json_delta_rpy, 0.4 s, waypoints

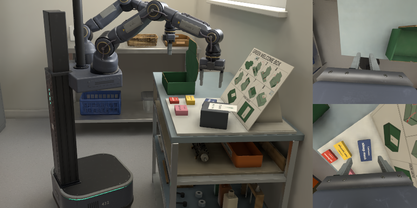R 386 -688 122, 0 0 -100, 64 -77 0, 79. L 515 -111 162, 0 0 -100, -41 -91 0, 26. Base. Camera -595 -1858 554, 48 81 -34, 87 -50 2

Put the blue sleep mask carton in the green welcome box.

{"right": {"position": {"x": 0.8, "y": -0.1, "z": -94.2}, "rotation": {"roll": 0.1, "pitch": -0.2, "yaw": 1.9}}, "left": {"position": {"x": 0.0, "y": 0.9, "z": 0.2}}}
